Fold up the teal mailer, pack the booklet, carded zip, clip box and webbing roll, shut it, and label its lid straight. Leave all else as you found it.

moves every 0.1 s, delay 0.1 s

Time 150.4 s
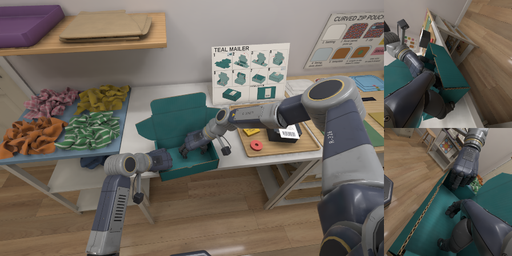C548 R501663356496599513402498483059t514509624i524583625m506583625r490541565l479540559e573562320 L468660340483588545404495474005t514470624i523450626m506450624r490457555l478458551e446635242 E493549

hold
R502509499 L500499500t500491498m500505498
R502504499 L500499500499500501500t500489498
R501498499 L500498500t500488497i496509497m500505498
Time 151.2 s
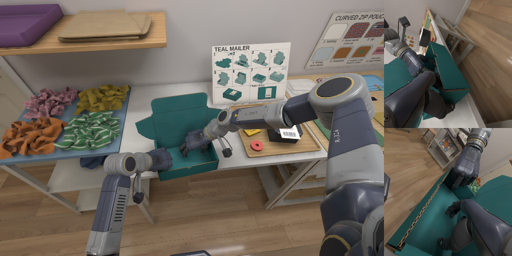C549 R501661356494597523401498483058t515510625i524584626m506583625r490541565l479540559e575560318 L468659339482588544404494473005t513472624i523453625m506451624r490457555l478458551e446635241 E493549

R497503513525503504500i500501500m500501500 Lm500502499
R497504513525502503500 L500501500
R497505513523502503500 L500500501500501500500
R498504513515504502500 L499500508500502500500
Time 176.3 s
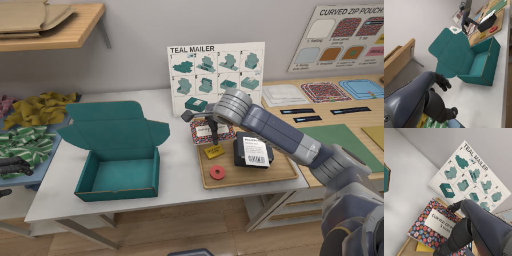C549 R515618350505600503488497599096t515487623i524602625m506602625r490543556l478541551e586597301 L385609301505593537442533425048t515485624i524422626m507422625r490459566l479461559e409626243 E493549

R472498448499502500500e470505513
R471498450e462504515
R463499463499501500500e453500518
R453500479500501500500e445496518
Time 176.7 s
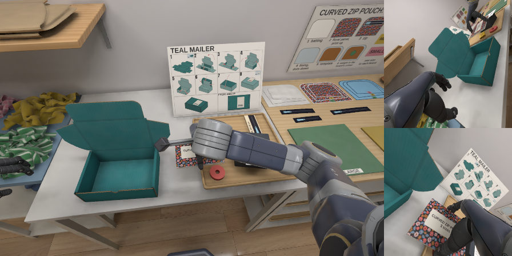C549 R502618328505600503491497600096t515487623i524602625m506602625r490543556l478541551e573600307 L385609301505593537442533425048t515485624i524422626m507422625r490459566l479461559e409626242 E493549

R447501489500501500500e442492514
R444501493499501500500e443490509
R443500494e444489504
R444500494e447488500
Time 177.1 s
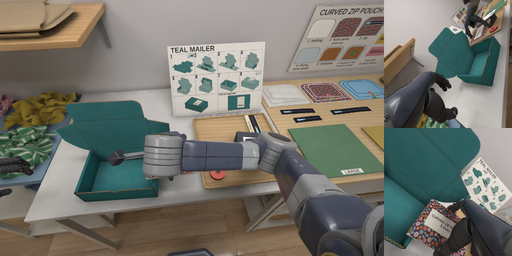C549 R479618322505600502492498600096t515487623i524602625m506602625r490543556l478541551e549597313 L385609301505593537442533425048t515485624i524422626m507422625r490459566l479461559e409626242 E493549

R444500495501501501500e449488495
R444500496e450487491
R447502496e454486488
R453506496500500501500e461489486
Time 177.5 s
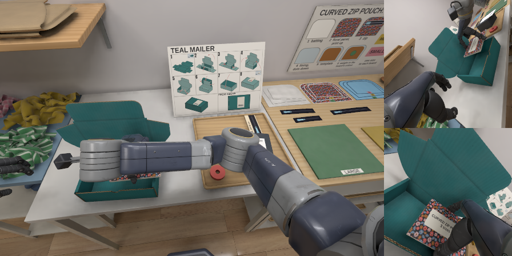C549 R454619320506600502494498600096t515487623i524602625m506602625r490543556l478541551e525591312 L385609301505593537442533425048t515485624i524422626m507422625r490459566l479461559e409626242 E493549

R472518498e480500489
R493530501t500528505i501489503
R502536503
R502536502
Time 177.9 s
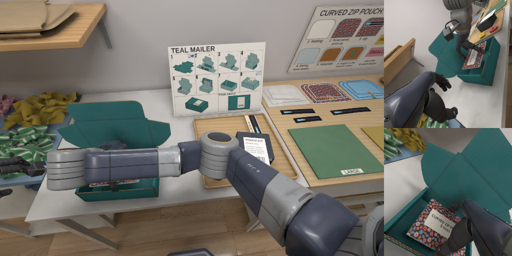C549 R440627320506600502494498600096t515487623i524602626m506602625r490543556l478541551e515591307 L385610301505593537442533425048t515485624i524422626m507422625r490459566l479461559e410626243 E493549

R501530501
R501522500
R501517499
R502513499e500503499
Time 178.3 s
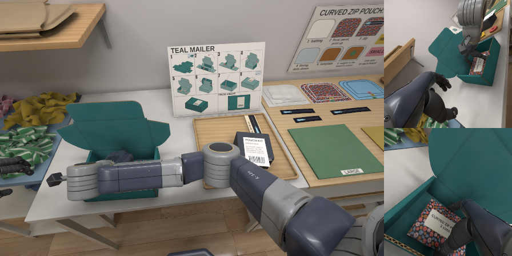C549 R440641320505600502494498600096t514487623i525602626m506602625r490543556l478541551e517597304 L385610301505593537442533425048t515485624i524422626m507422625r490459566l479461559e410626242 E493549

R502507499
Rt502528505i499489503m499487501
hold
hold
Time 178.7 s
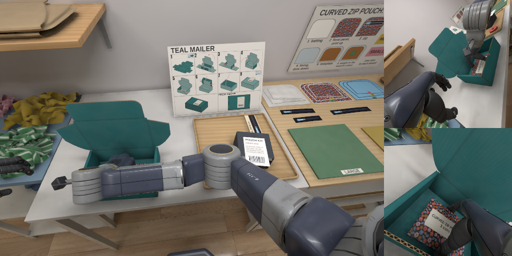C549 R440644320505600502494498600096t514487623i524602626m506602625r490543556l478541551e518598304 L385609301505593537442533425048t515485624i524422626m507422625r490459566l479461559e409626243 E493549

R501500500t498499499i501508497m501508499
Rt498498499i502508497m501509498
Rt498497498i502509496m501509498
R501500499t500499500i501503499m501508498
Ri499497501m500505499
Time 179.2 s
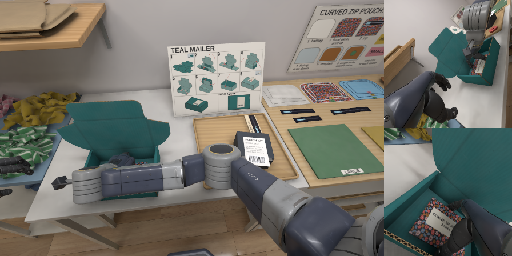C549 R440644321505600502494498600096t513486622i526610623m507610624r490543556l478541551e518598304 L385609301505593537442533425048t515485624i524422626m507422625r490459566l479461559e410626243 E493549

R501499499t503505502i499496502m500503500
Rt507504501i499496501m499500501
Ri499496501m498496502
Rt501500500i499496502m498494503
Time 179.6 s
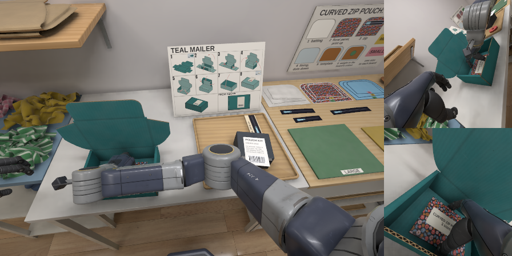C549 R440644320505600502494498600096t515489623i525608623m507613624r490543556l478541551e518598304 L385609301505593537442533425048t515485624i524422626m507422625r490459566l479461559e409626243 E493549

Rt497498500m499496501
Ri500496502m501498500
hold
R501499499t501499500i501498501m502502498
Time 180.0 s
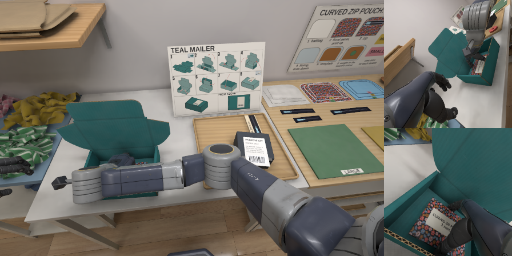C549 R440644321505600502494498600096t515487623i525606624m506608626r490543556l478541551e518598304 L385609301505593537442533425048t515485624i524422626m507422625r490459566l479461559e410626242 E493549

R501494499i501500500m501502499
R501489499t503499500i501501500
R501491499i500502499m499500500
hold
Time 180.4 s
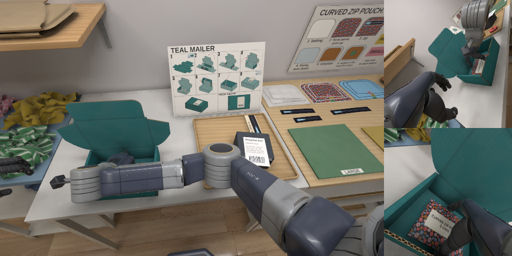C549 R440642320505600502494498600096t516487623i526606624m507610625r490543556l478541551e517597305 L385609301505593537442533425048t515485624i524422626m507422625r490459566l479461559e410626242 E493549

hold
R501498499t498505501i498496500m500493500r500497510l501498509
R501497499t498513502i498489501m500485501
R501497500t498513502i499491500
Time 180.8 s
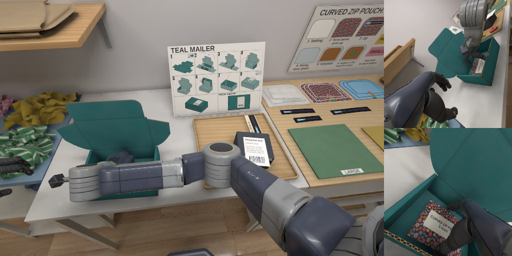C549 R440641320505600502494498600096t517487623i525602626m506608625r490542558l479540553e517597305 L385609301505593537442533425048t515485624i524422626m507422625r490459566l479461559e410626242 E493549

R501494500t499512501i500494499m500487501
R501476499i500494499m500490500
R502457498i500498500m500495500e494481508
R506453498500498500500i500497499m500497499e498480510
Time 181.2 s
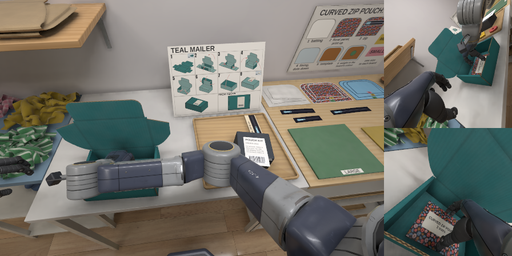C549 R440636321505600502494498600072t515503626i524590626m506590626r490540566l479539560e517595306 L385609301505593537442533425048t515485624i524422626m507422625r490459566l479461559e410626242 E493549

R514458499500496500500t500502498e507484512
R534475500499488500500t500499500i500497500m500496500l500500499
R553490502499481500500t500500499i500499500m500500501
R561497502499478501500t500504500i500497500m500498500e573516512
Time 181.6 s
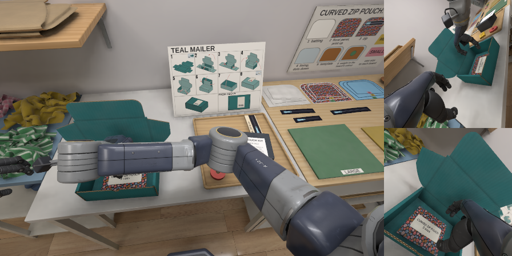C549 R448619320504600503484498599067t515505625i523587625m506586625r490540566l479539560e524590312 L385609301505593538442534425048t515485624i524422626m507422625r490459566l479461559e410626243 E493549

R562498502498478501500t501512500i500494500m500496499r500500498l500500498e578514504
R561498501498478501500t500502500i500500501m500500499r500500501l500500501e580514494
R560498501498477501500t500498500i500503500m500503500r500500501l500500501e579513482
R560498501498477500500e579511472
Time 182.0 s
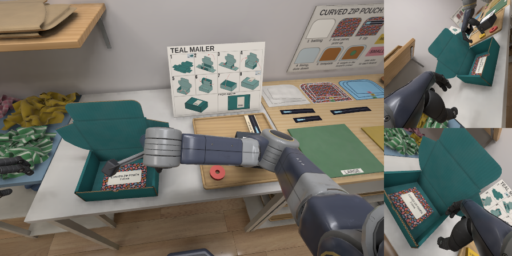C549 R474618321501600502452499588056t515512625i523583626m506583625r490540565l478539559e557597313 L385609301505593537442533425048t515485624i524422626m507422625r490459566l479461559e409626242 E493549

R560498503499478500500e574508462
R557499513500480500500e563505458
R552500523502482500500e549501460
R548502532504484499500
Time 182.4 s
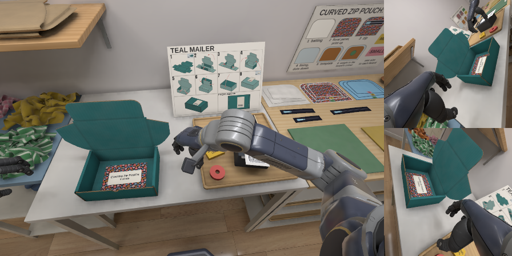C549 R500617324500600501426499567064t515507625i523587625m506587625r490540566l478539560e589601297 L385609301505593538442533425048t515485624i524422626m507422625r490459566l479461559e409626243 E493549

R546502537505485498500
R545503539505485498500
R545503539505485498500
R545503538505485499500
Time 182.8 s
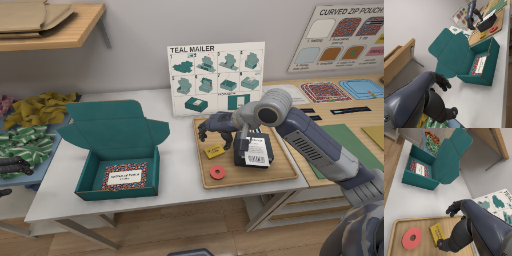C549 R521618340501600508412497547064t515507625i523587625m506587625r490540566l478539560e602599284 L385609301505593537442533425048t515485624i524422626m507422625r490459566l479461559e409626243 E493549

R545503538505485499500
R545503538506485498500
R544503538506484498500e501485512
R545503538506484498500e499482517
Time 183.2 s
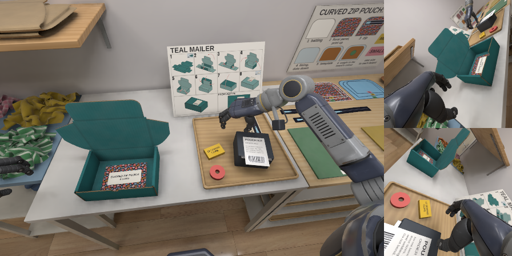C549 R541620357500599515403496526064t515507625i523587625m506587625r490540566l478539560e604596284 L385609301505593537442533425048t515485624i524422626m507422625r490459566l479461559e409626242 E493549

R545502538506485498500e495482521
R543502537505486498500e491479525
R540503534505487499500
R527502522504491499500
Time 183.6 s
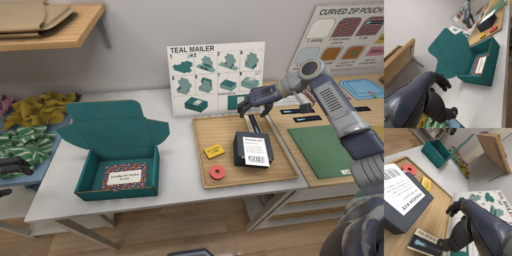C549 R561621374497597523400497502065t515507625i523587625m506587625r490540566l478539560e602588293 L385609301505593537442533425048t515485624i524422626m507422625r490459566l479461559e409626242 E493549

hold
hold
hold
R500521498
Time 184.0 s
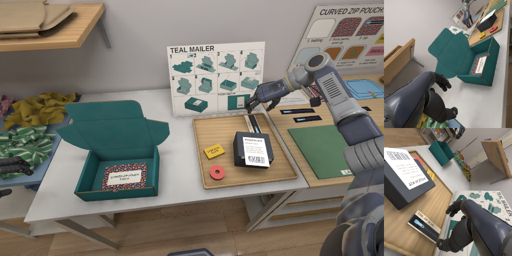C549 R567621380496597526400497494065t515507625i523587625m506587625r490540566l478539560e599584298 L385609301505593537442533425048t515485624i524422626m507422625r490459566l479461559e409626242 E493549

R499542497
R498543497
R498534498500499500500e494511499
R499524498
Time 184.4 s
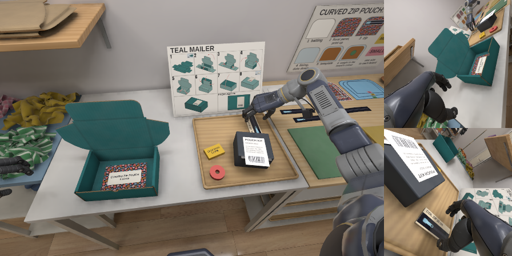C549 R567635380496597526400498494065t515507625i523587625m506587625r490540566l478539560e597591296 L385609301505593537442533425048t515485624i524422626m507422625r490459566l479461559e409626242 E493549

R500515498
R500508498
hold
hold
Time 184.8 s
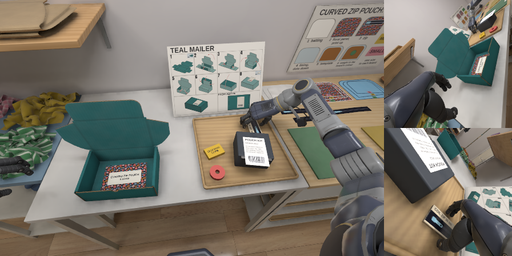C549 R567643379496597526400498493065t515507625i523587625m506587625r490540566l478539560e596593296 L385609301505593537442533425048t515485624i524422626m507422625r490459566l479461559e409626242 E493549

hold
Rt500504500i500495500m500495500
hold
Rm500495500
Rt501504500i501494500m500495500
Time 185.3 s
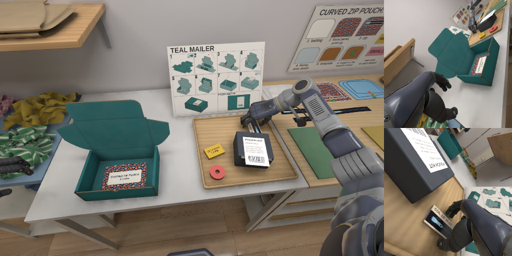C549 R567643379496597526400497493060t514508625i523585625m506583625r490540566l478539560e596593296 L385609301505593537442533425048t515485624i524422626m507422625r490459566l479461559e409626243 E493549

Rt501504500m500495500
Rt501504500m500495500
Rt500505500i500495500m500495500
Ri500495500m500495500
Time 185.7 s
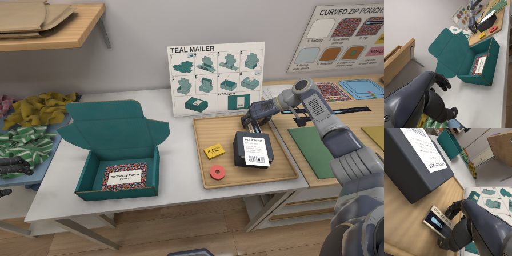C549 R566643379496597526400497493054t515511624i524583625m506577625r490540566l478539560e596593296 L385609301505593537442533425048t515485624i524422626m507422625r490459566l479461559e409626242 E493549

Rt500504500i500495500m500495500
Rt501500500i500495500m500501500
Ri500495500m500501500
Ri500495500
Rt501504500i500498500m500497500
Rt501511499i500495500m500494499r500500498l501500498
Rt501518498i499492500m500491498r500500497
Rt501518497i499491499l501500497
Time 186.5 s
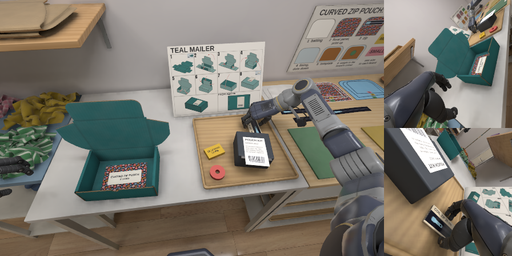C549 R566643379495597526400497493049t515513624i524581625m506574626r490540566l479539559e596593296 L385609301505593537442533425048t515485624i524422626m507422625r490459566l479461559e409626243 E493549

Rt501517497i499490499m500488497r500500497
Rt501517497m500487496r500500497l501500497
Ri500493499r500500497
Rt500517497r500500497l500500498
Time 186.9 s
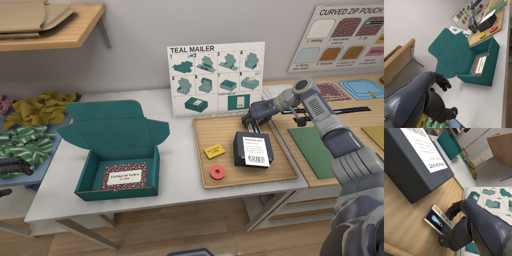C549 R566643379495597526400497493045t515516624i523577625m507575625r490540562l479539556e596593296 L385609301505593537442533425048t515485624i524422626m507422625r490459566l479461559e409626243 E493549

Rm499487497r500501497l500500498
R501501499
R501499499r500501498l500501498
R501495499
R501492500
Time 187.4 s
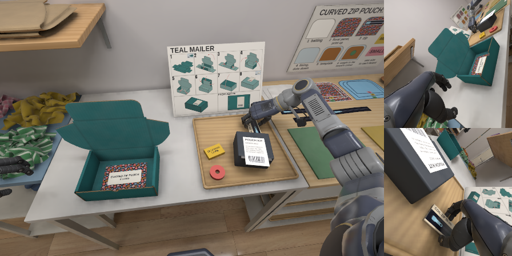C549 R566643379496597526400497493044t515516624i523576625m506574625r490541558l479540553e596593296 L385609301505593537442533425048t515485624i524422626m507422625r490459566l479461559e409626242 E493549

R501491499m500490497r500501499l500501499
R500481499
R500466499
R500456499r499501499l500501499e508480504
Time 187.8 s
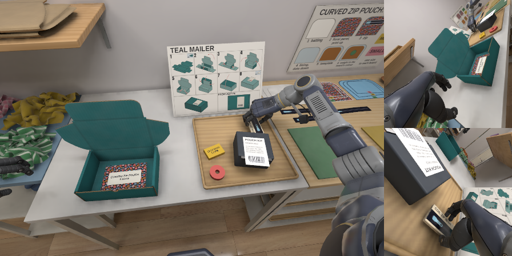C549 R567638379496597525400498493043t514516624i524576625m506573626r490542557l478541551e597591296 L385609301505593537442533425048t515485624i524422626m507422625r490459566l479461559e409626242 E493549

R500454499
R500465499
R500484499
hold
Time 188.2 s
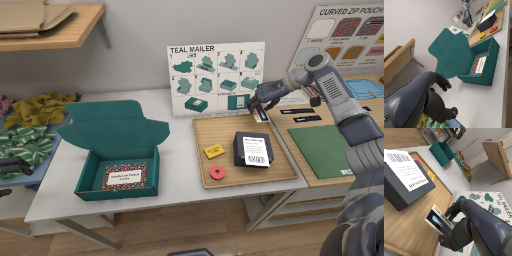C549 R567620379496597526400498494043t514516624i524576625m506573626r490543556l478542551e600584297 L385609301505593537442533425048t515485624i524422626m507422625r490459566l479461559e409626242 E493549

R500500499
hold
R492499492500504500500
R478499480500512500500
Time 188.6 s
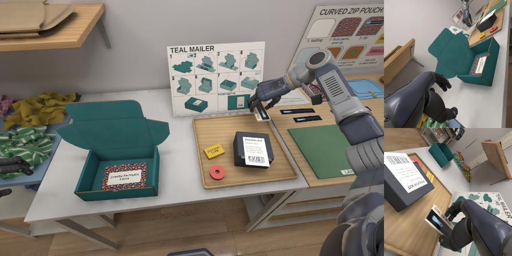C549 R566619379496597525400498494043t514516624i524576625m506573626r490543556l478542551e600583297 L385609301505593537442533425048t515485624i524422626m507422625r490459566l479461559e409626242 E493549

R468499471500517500500
R464498468500519500500e511519473
R463498469500519500500e508514477
R462499469500518500500e504513483
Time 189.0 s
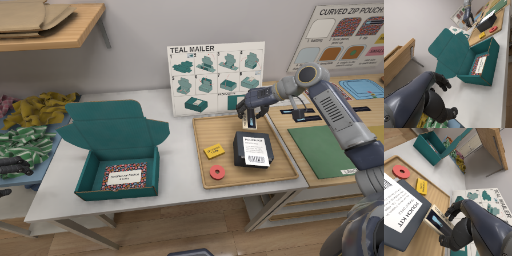C549 R552619367504597526402498520043t514516624i524576625m506573626r490543556l478542551e605592287 L385609301505593537442533425048t515485624i524422626m507422625r490459566l479461559e409626242 E493549

R463499469500518501500e501511488
R463498468500519501500
R463498468500519501500
R463499468500519501500
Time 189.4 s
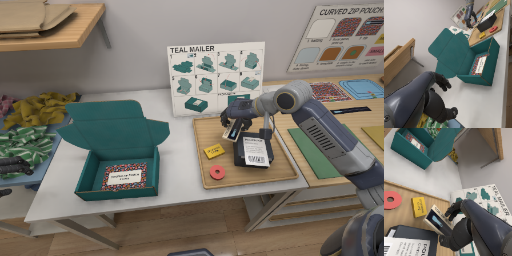C549 R536618354511597524412498547043t514516624i524576625m506573626r490543556l478542551e605597281 L385609301505593537442533425048t515485624i524422626m507422625r490459566l479461559e409626242 E493549

R464499469499519500500
R464499470500519500500
R464499470500519500500
R464498469500519500500t501517497m500484495
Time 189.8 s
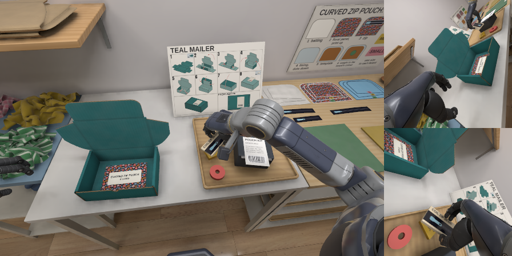C549 R519618340517597520429498571040t515518624i523573625m506574626r490543556l478542551e599600287 L385609301505593537442533425048t515485624i524422626m507422625r490459566l479461559e409626242 E493549

R464499469500519500500
R464499469500519500500e445498537
R460499474500518500500e436495535
R452500483500515500500e429494528
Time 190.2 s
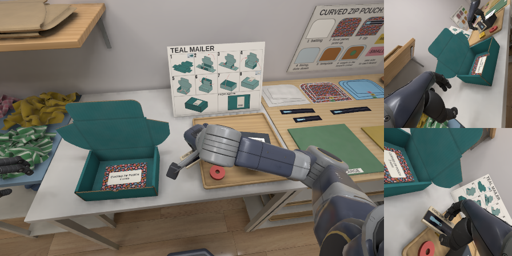C549 R503618327522597515452497588040t515518624i523573625m506574627r490543556l478542551e579601303 L385609301505593537442533425048t515485624i524422626m507422625r490459566l479461559e409626242 E493549

R444501489499513500500e426492520
R440501492499511500500e429481516
R439501493500510500500e434472512
R439500494501510501500e435475502
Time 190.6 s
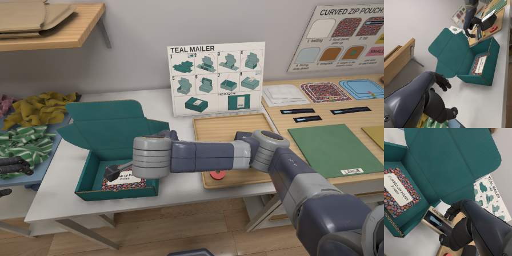C549 R478618323525596509471499596040t515518624i523573625m506574627r490543556l478542551e548596313 L385609301505593537442533425048t515485624i524422626m507422625r490459566l479461559e409626242 E493549

R439500494500510501500e436482491
R439501494500510501500e437484482
R444505495500509501500e445486478
R456512497500507501500
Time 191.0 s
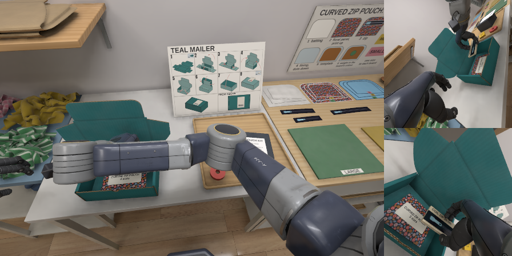C549 R451619321526596505487498599040t515518624i523573625m506574627r490543556l478542551e519587311 L385609301505593537442533425048t515485624i524422626m507422625r490459566l479461559e410626242 E493549

R472521499500504501500
R488531501
R499536502m499483493
R502533501t500514498i500499500m500484494
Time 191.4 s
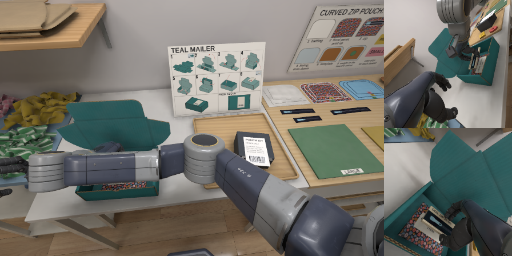C549 R440630321526596503493498600040t515518624i523573625m506574627r490543556l478542551e506587303 L385609301505593537442533425048t515485624i524422626m507422625r490459566l479461559e410626243 E493549

R501527501t500512498m500485494
R500520500t500511499i500500501m500486495
R501513499
R502507499t502512498i500495499m500497500
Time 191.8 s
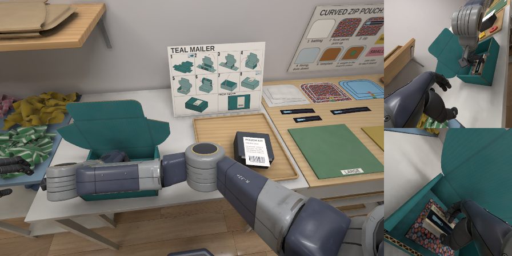C549 R440640322526597504493498600033t513520624i523574625m506562622r490543556l478542551e507592301 L385609301505593537442533425048t515485624i524422626m507422625r490459566l479461559e409626243 E493549

Rt503514497i500493499
R502507500t503515497m500500501
Rt503516497i500492499m500499500
Rt502509499i500496500
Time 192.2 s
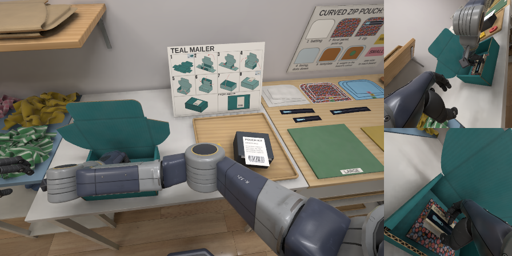C548 R439640322525597505493497600032t513521624i522575625m506561623r490543556l478542551e507593301 L385609302505593538442533425048t515485624i524422626m507422625r490459566l479461559e409626243 E493549

Rt500501500i500499500m500501500
Rt500499500i500502500m500502500
Rt500498500i500503500m500504500
Rt501497500i501505501m500504501
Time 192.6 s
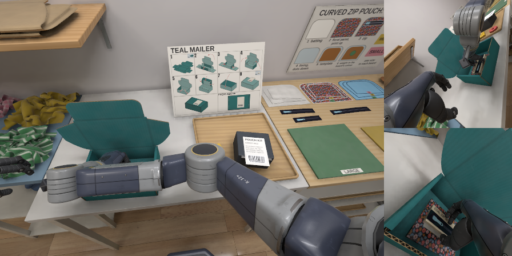C548 R439640322525597505492496600034t513519624i522574624m506562623r490543556l478542551e507593301 L385609302505593537442533425048t515485624i524422626m507422625r490459566l479461559e409626243 E493549

Rt501494500i501510501m500512501r500499502l500499501
Rt502488500i502519501m500522502r500499504l500498504
Rt501491500i503522501m500525502l501497504
Rt501495500m500522501r500499506l501499505
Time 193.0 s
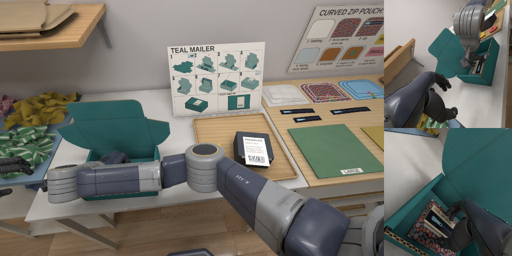C548 R439641322525597505492497600056t514510624i523587625m506575622r490542559l478540553e507593301 L385609301505593537442533425048t515485624i524422626m507422625r490459566l479461559e409626243 E493549

Ri501499500m501521502
Ri500491500m500501500r500499505l500500503
Rm500493501r500500502
Rt501503501i499497501m500499501r500500502l501499502
